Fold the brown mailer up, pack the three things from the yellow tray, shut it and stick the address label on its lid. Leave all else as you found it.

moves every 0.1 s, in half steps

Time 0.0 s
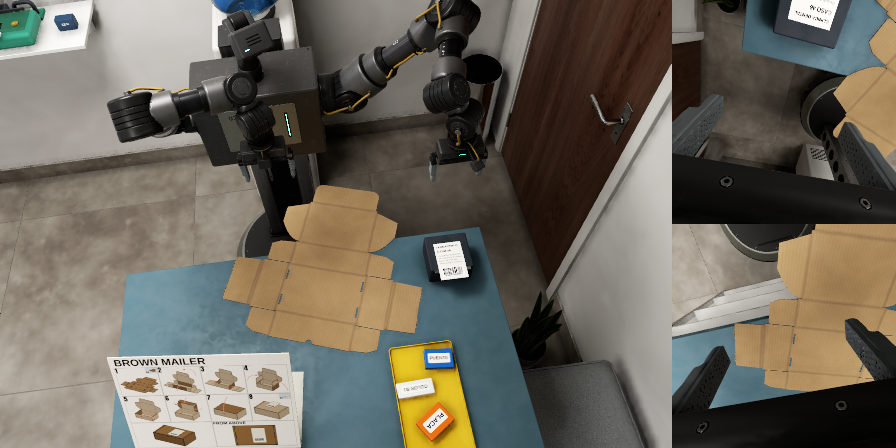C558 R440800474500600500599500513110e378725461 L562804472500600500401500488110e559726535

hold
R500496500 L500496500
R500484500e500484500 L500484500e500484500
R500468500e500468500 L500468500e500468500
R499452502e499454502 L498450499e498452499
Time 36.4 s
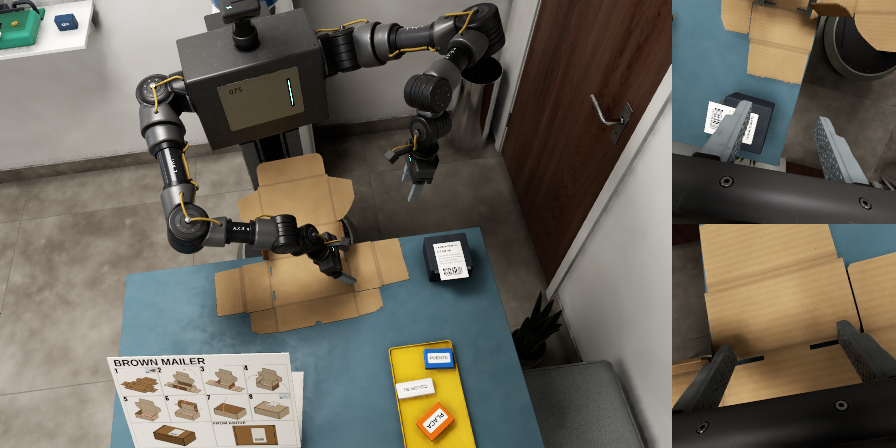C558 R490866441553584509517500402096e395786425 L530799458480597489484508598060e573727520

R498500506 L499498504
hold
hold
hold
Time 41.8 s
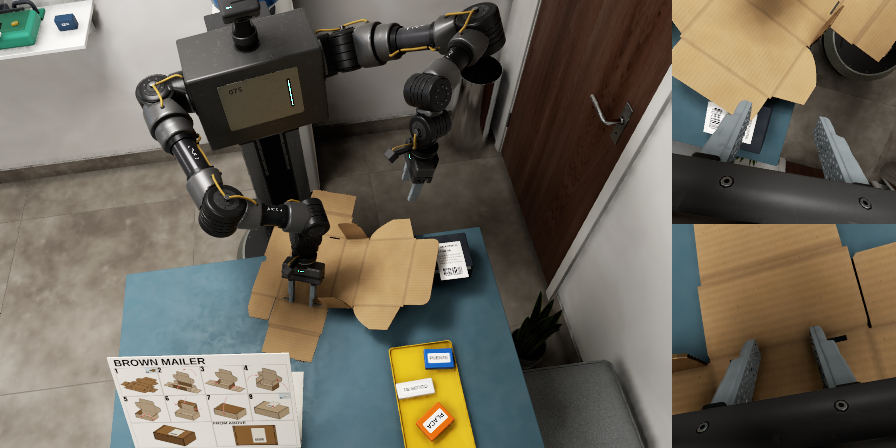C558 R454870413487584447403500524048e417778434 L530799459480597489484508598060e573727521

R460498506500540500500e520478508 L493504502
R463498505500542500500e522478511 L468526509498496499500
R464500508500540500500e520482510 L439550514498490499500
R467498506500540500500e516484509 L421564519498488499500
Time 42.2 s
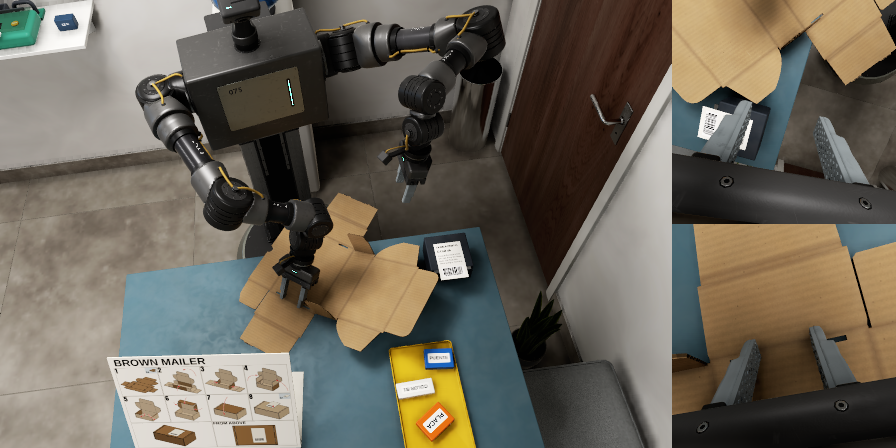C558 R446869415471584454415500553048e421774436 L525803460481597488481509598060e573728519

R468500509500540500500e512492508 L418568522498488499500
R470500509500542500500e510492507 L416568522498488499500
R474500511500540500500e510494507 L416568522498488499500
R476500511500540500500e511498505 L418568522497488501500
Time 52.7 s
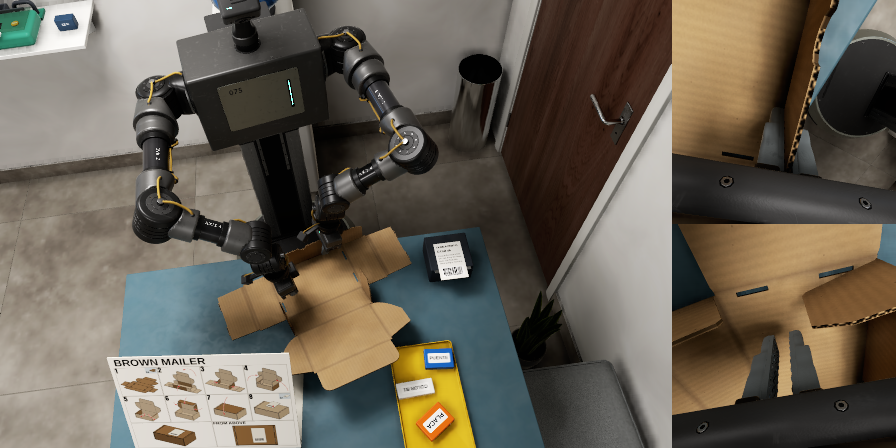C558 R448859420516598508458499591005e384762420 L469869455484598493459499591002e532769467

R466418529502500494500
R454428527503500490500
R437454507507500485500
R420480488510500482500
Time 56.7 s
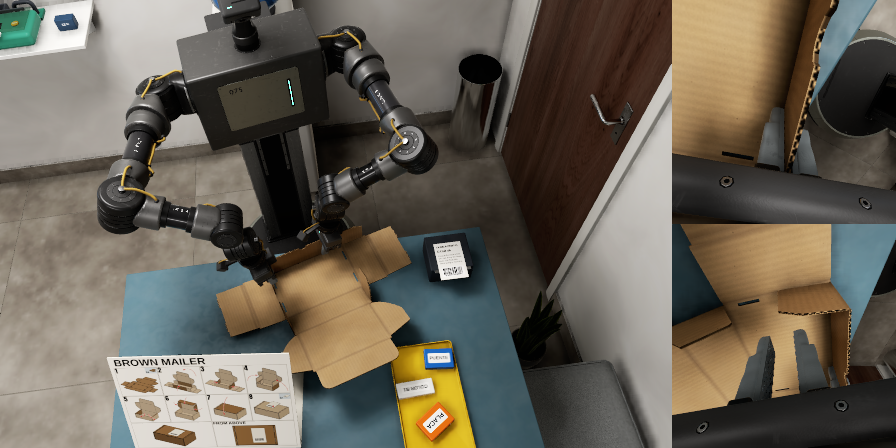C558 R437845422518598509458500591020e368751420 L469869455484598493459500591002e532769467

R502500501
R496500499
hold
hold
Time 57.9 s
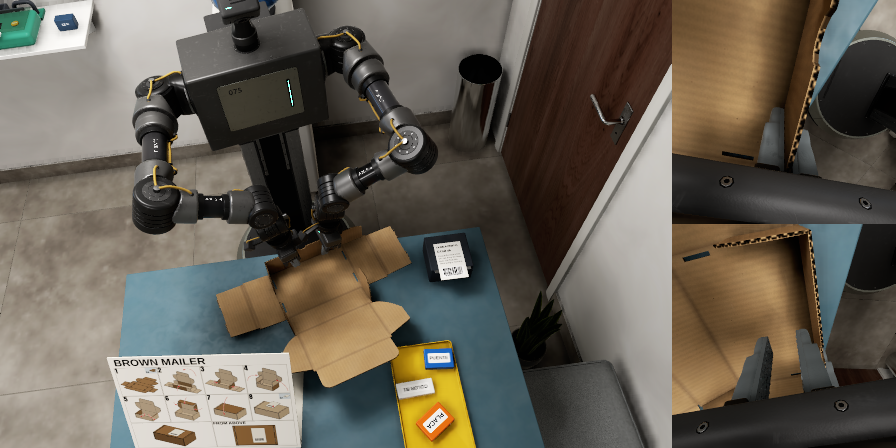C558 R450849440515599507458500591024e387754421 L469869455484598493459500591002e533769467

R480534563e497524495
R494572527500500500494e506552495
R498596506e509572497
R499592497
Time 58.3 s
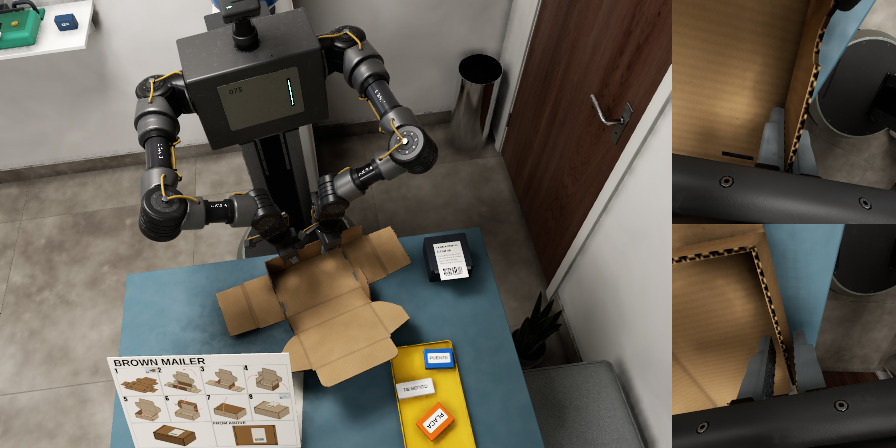C558 R448862445515599507458500591018e387762421 L469869455484598493459500591002e532769467

R499568497
R500542500
R500518500
hold
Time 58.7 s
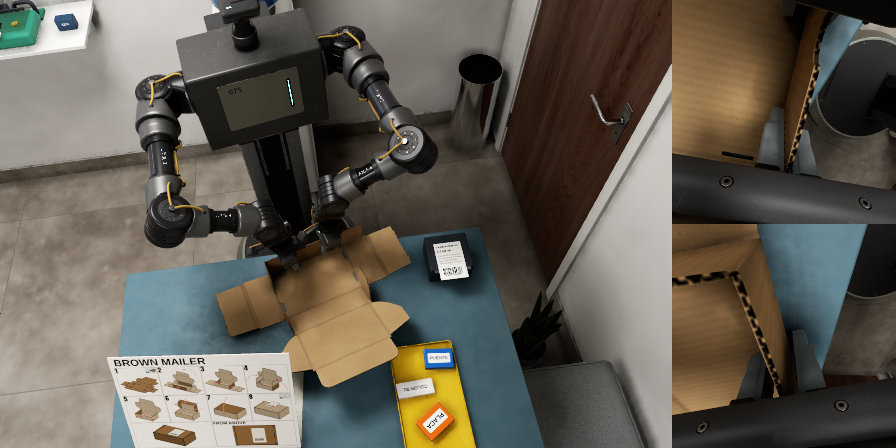C558 R448870445515599507458500591018e388770421 L469869455484598493459500591002e532769467

R500500500
R500500500500500500482
hold
hold
L499500502
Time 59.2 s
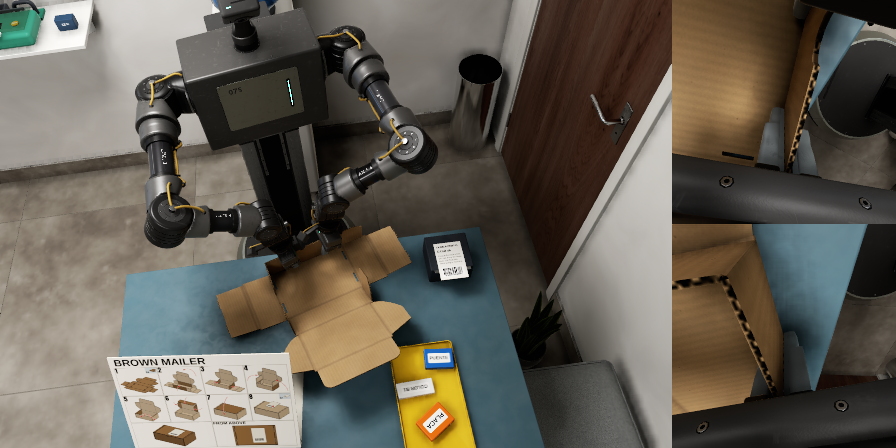C558 R448870445515599507458500591003e388770421 L469869455484598492458500591002e532769467

L499500502502502501513
hold
hold
hold
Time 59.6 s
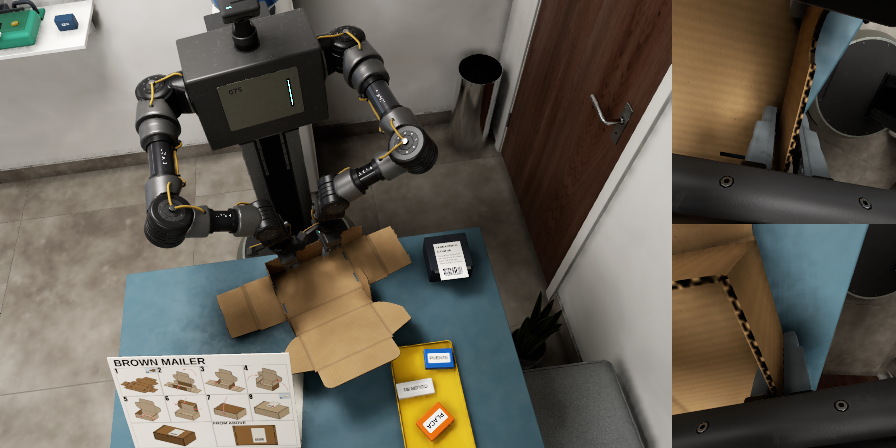C558 R448870445516599507458501591003e388770421 L469869455484598493459500591015e532769467

L502498501500500500524
L515490507
L534480513
L564472518
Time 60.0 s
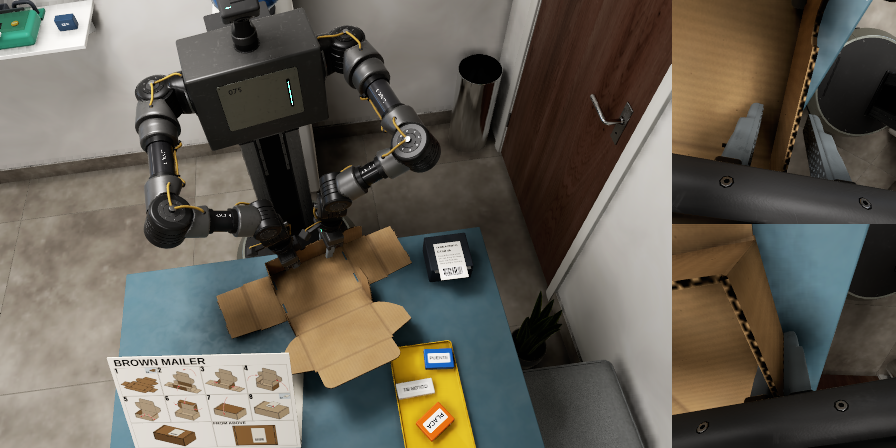C558 R448870445516599507458501591003e388770421 L472868456484599493459500591039e535768469

L590470522
L605480525e594474561
L606490523502500501486e588480565
L583500495e560492548
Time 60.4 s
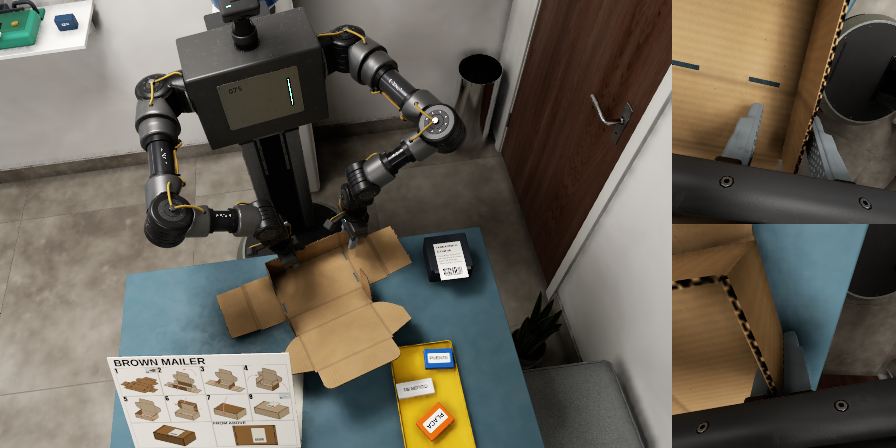C558 R448870445516599507458501591003e388770421 L488863460484598493459500591039e552763479

L556504463500500500500e531498527
L511502437e488496490
L475502431e462500467
L448500438e443500453
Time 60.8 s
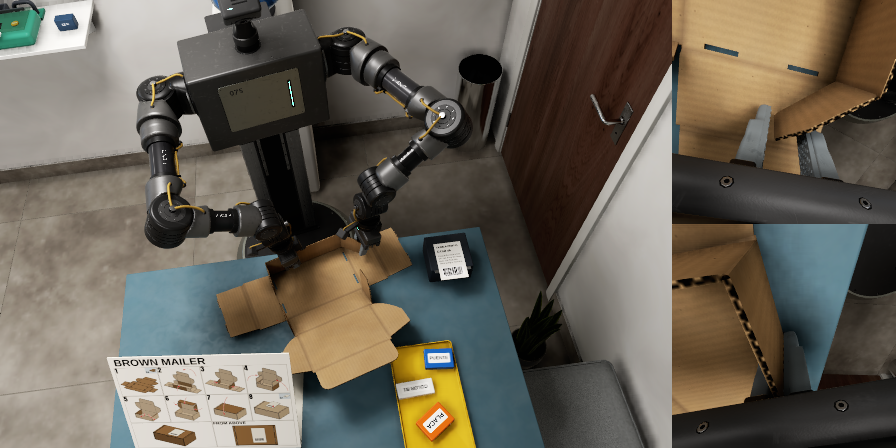C558 R449870445516599506459501591003e388770421 L496864453483598493459499591026e553763480

L436500451
L429500472
L427500494
L431498514
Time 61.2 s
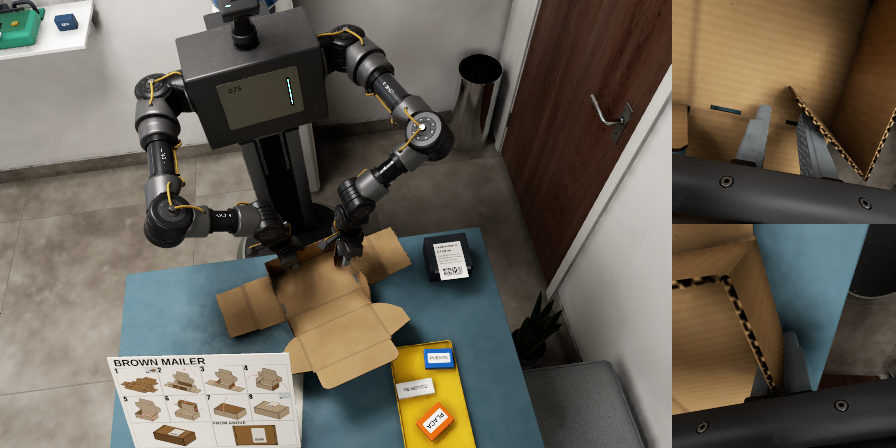C558 R448870445516599506459501591003e388770421 L482864445484598493459499591025e541764472

L445498523
L476498495
L512498456e493494496
L532498426e495488496
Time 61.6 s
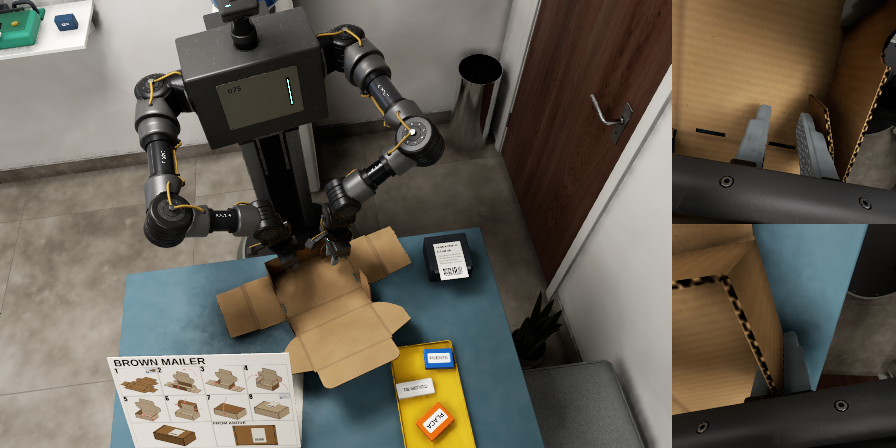C558 R448870445516599506458501591003e388770421 L476864445484598493459500591025e537765469

L536490425500500500540
R500506500 L529452446504500493540
R499512502 L524410470506500487540
R499516502 L524390482507500483540
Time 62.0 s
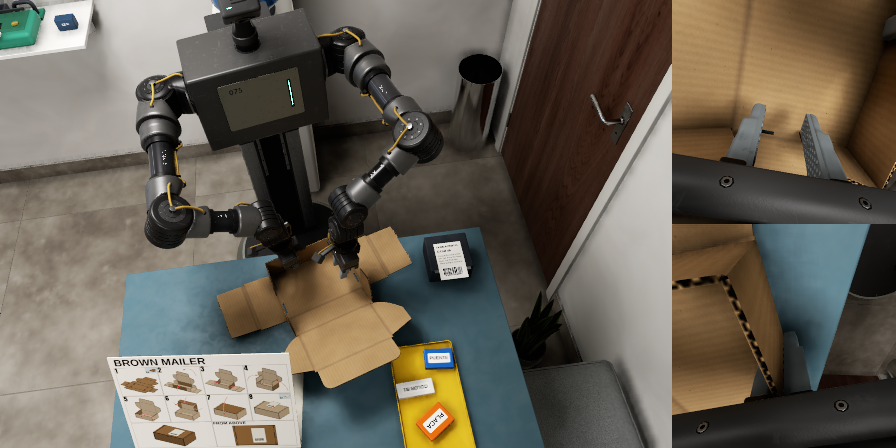C558 R449870445516599507458501591003e388770421 L483855432487599495459499591042e534757468

R499522502 L534402479507500483538
L559442458507500485500e477446499
R497524501 L580486439505500489500
L577524440504500493500
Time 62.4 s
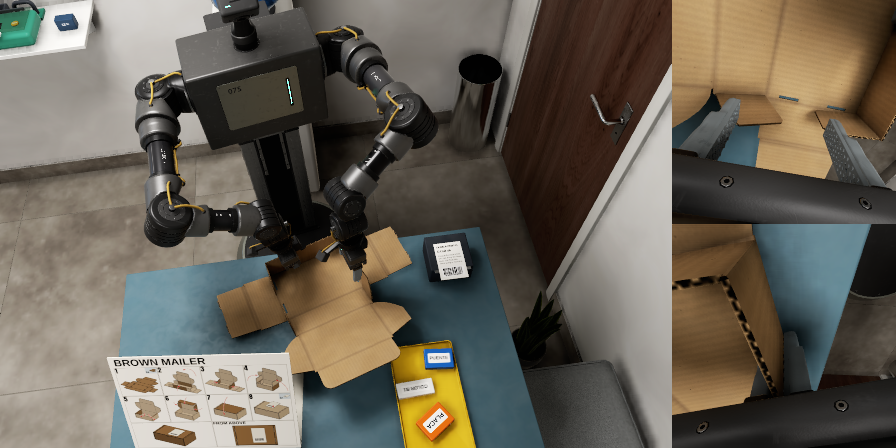C558 R449870445516599506458502591003e388771421 L490842428496600499459499591080e531746468

L555546457502500494500
L528566477501500496500
L510572488
L501552496
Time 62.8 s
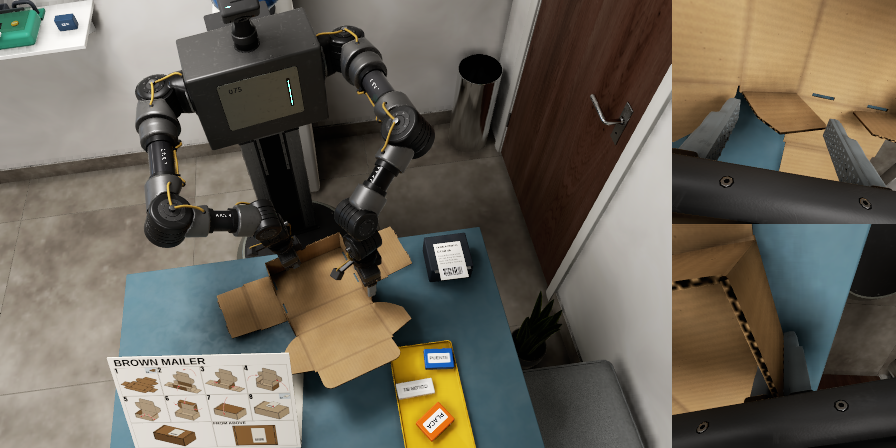C558 R449870445516599506458501591003e388771421 L500851421499600501459499591080e529755466

hold
hold
hold
L502518501
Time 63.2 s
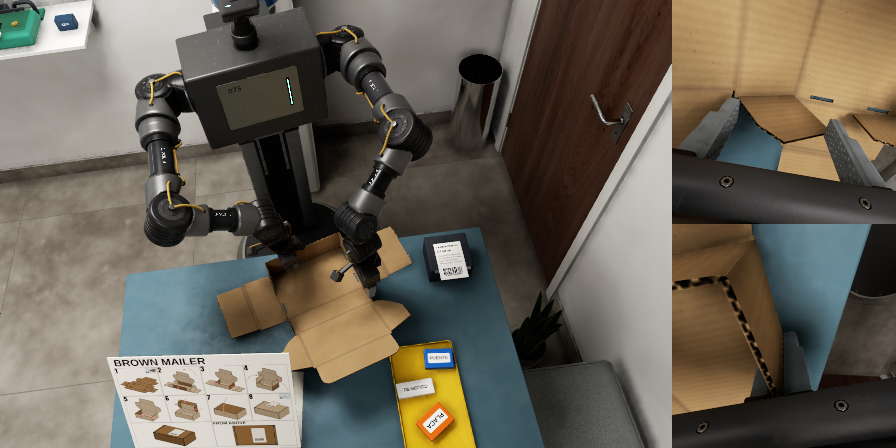C558 R449870445516599505458502591003e388771421 L499854421499600502459497591081e528756466

L496516511
L493510521
L490498524496498499493
L487486529e518480510
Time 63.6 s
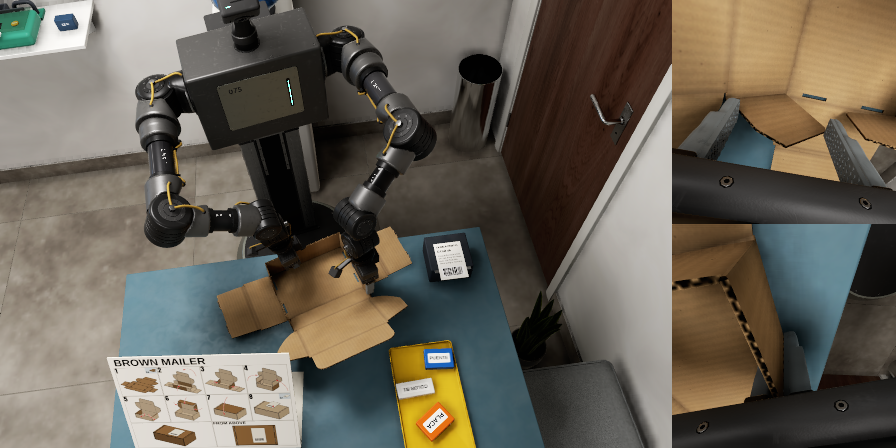C558 R449870445516599506458502591003e388771421 L498855424499600501459499591081e531755467

L482482536500500500485e514478509
R497522501 L481484540e514482509
L480490544e516490509
L481494542e514490509
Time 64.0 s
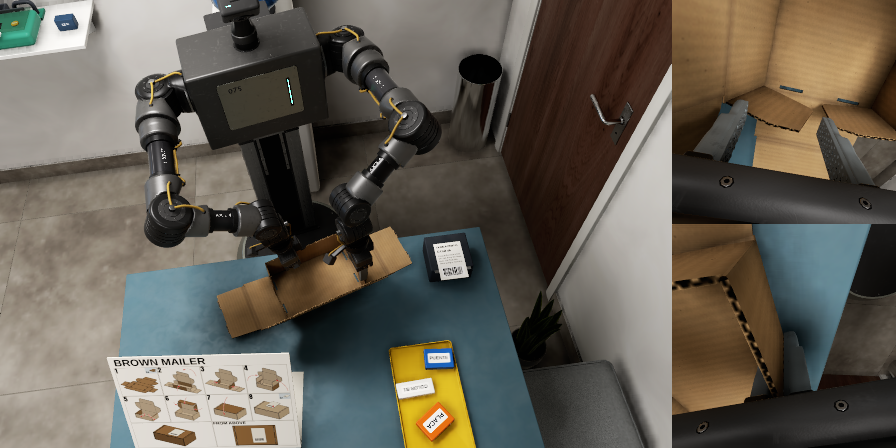C558 R449870445516599506458502591003e388771421 L495851432500600500459500591066e533752469

L481496542501500503489e512490508
L481504540
L482512538
L487516529
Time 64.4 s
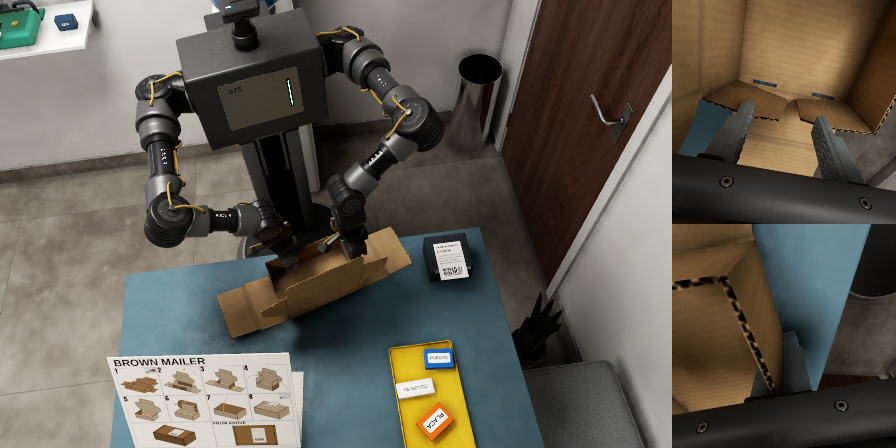C558 R449870445516599506458502591003e388771421 L491851439499600500459500591056e535751470

L492514520
L496512511
L497512510502500501497
L496516507
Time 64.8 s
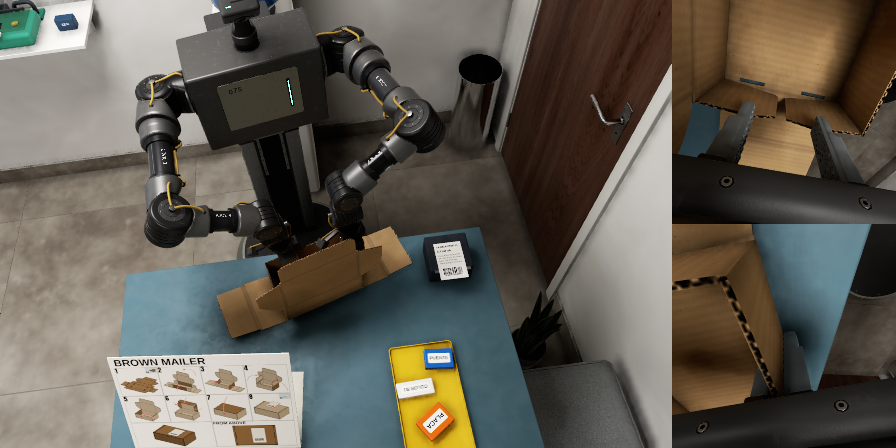C558 R449870445516599506458502591003e388771421 L490852443499600500459500591055e536752470

R497520501 L496520507
R497510501 L499520504
R497500501502500501517 L499520504
R497498501 L499520504500500500503
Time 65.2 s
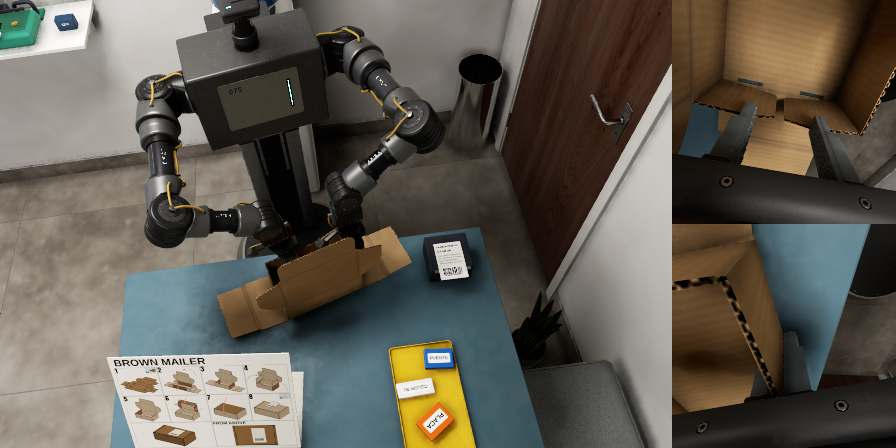C558 R448870445516599507458501591006e388771421 L490853443499600500459499591051e535752470

hold
hold
R503494499502500501504
R503458499e501462498
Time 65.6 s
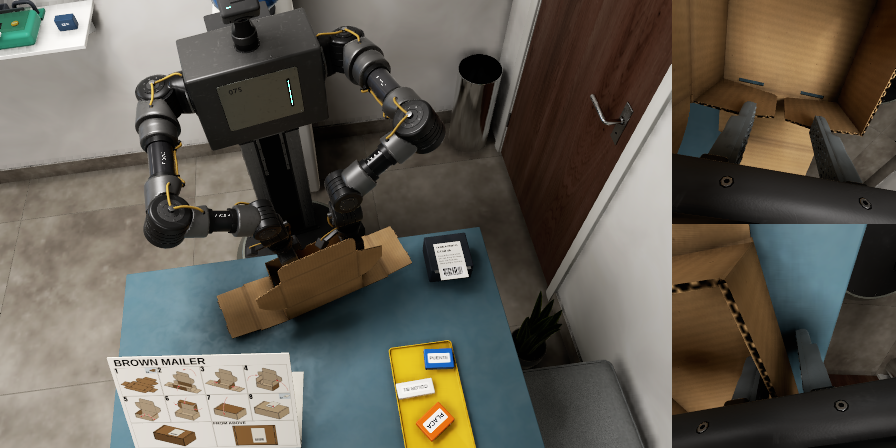C558 R448870445516598507458500591024e388770421 L490853443500600500459500591052e535752470

R503418497500500500500e498428499
R503392497
R497396495
R472428476503500497500
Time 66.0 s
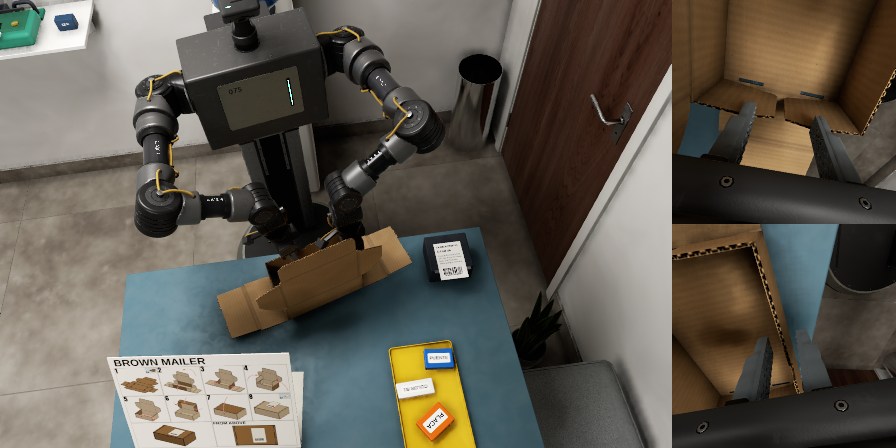C558 R449854445516598507458501591024e386756421 L490853443500600500459500591052e535752470

R441464454505500491500
R419490437506500487500
R412496433506500487500
R414498433508500488500e372504508
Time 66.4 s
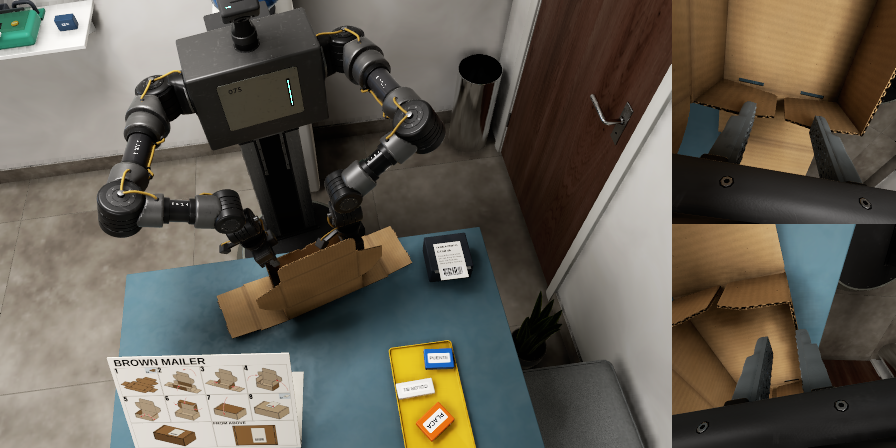C558 R435847435523597510458501591024e364754420 L490853443500600500459500591052e535752470

R416498434506500487476e376502516
R415500436507500485500
R412502439508500482500
R408506438510500480500
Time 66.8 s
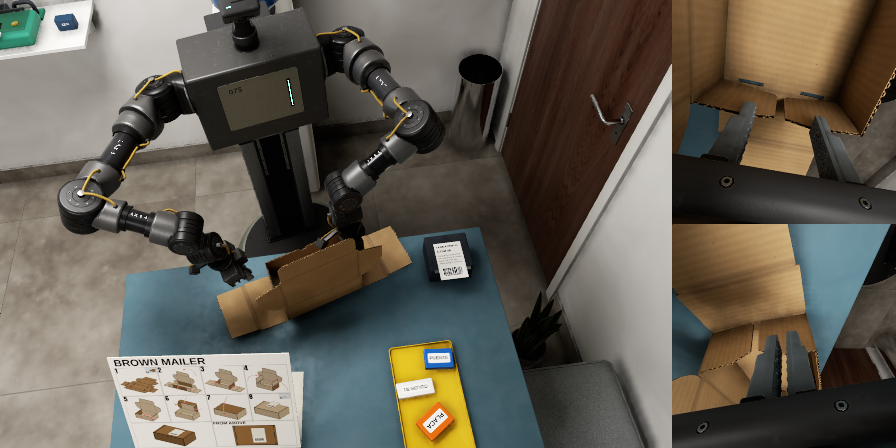C558 R419846423533593515458500591000e340756424 L489853443500600500459500591052e535752470

R408506438510500480500
R410506438510500480500e418516535
R412508439508500480500e435510532
R421516446508500480500e452520527
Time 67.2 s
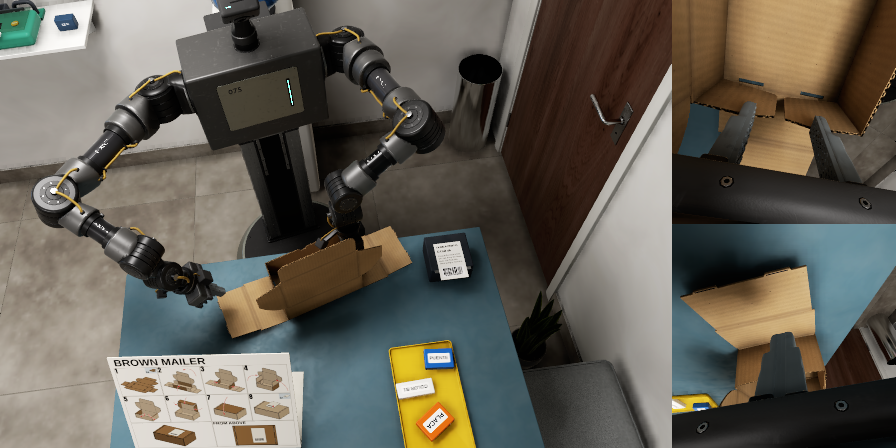C558 R401847411545587521458500591000e324759430 L489853443500600500459500591052e535752470

R437530455508500482500e472528516
R461556469509500484500
R485576481507500483500
R499590491507500483500
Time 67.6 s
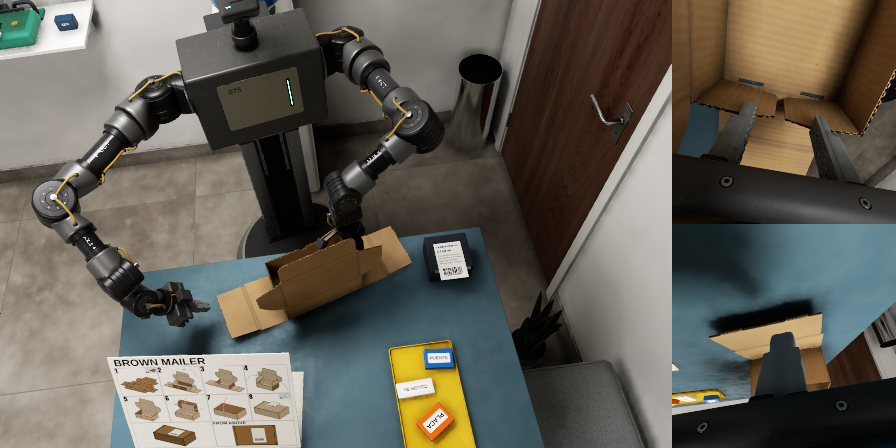C558 R392857404555579526458500591000e321767432 L489853443500600500459500591052e535752470

R500588494507502485500
R499558496505502491500
R501524496
hold
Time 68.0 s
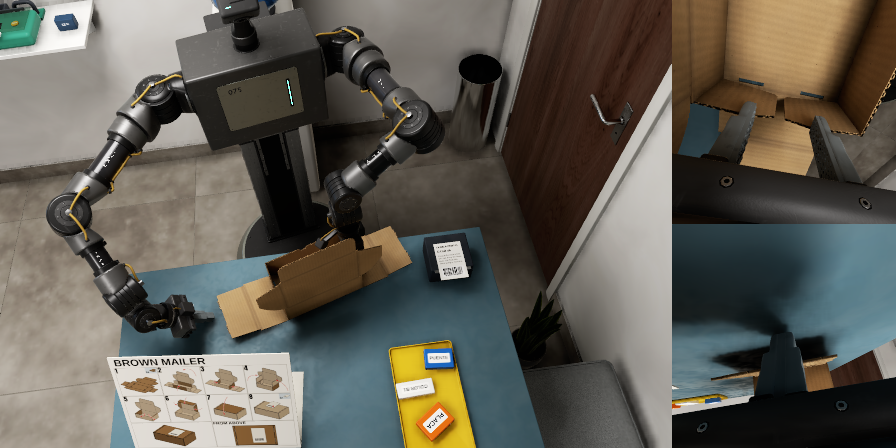C558 R391868403561574528458500591000e324777431 L489853443500600500459500591052e535752470

hold
R502502501500500500500
R517502505
R545504516
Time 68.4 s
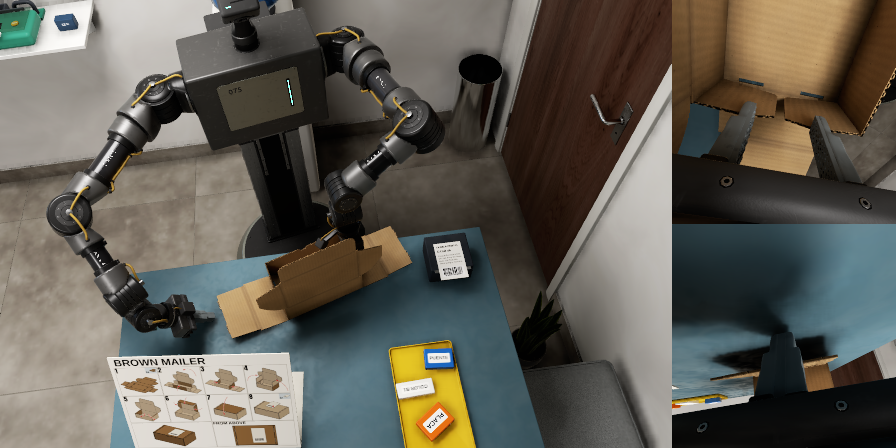C558 R392869404561574528458500591000e324777431 L489853443500600500459500591052e535752470

R556492522493494502500
R542472521482484505500
R523452513473476506500
R517446512471472506500e499440497
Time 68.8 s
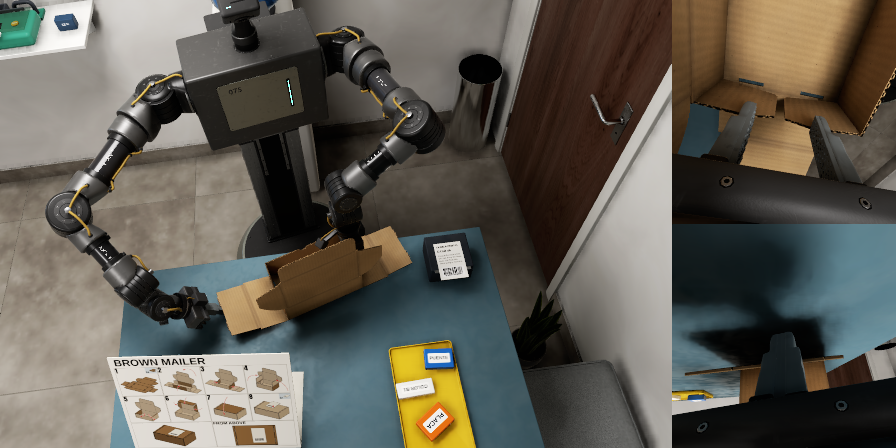C558 R400864408557578525451508587000e325773430 L489853443500600500459500591052e535752470

R521448513471470506500e504444493
R524450510472470504500
R526452510472468504500
R529454509472470502500
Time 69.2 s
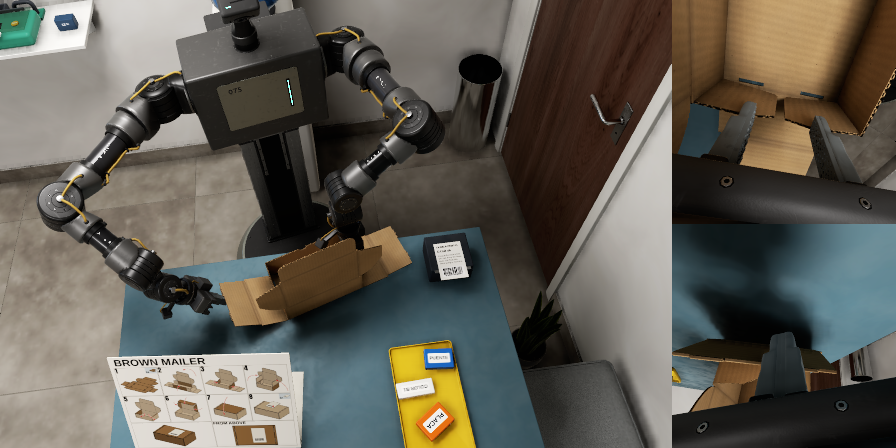C558 R404854410550584520434522572000e325763429 L489853443500600500459500591052e535752470

R529458509474468502500
R529466509476468503500
R529472507475468505500
R531474508475470505500
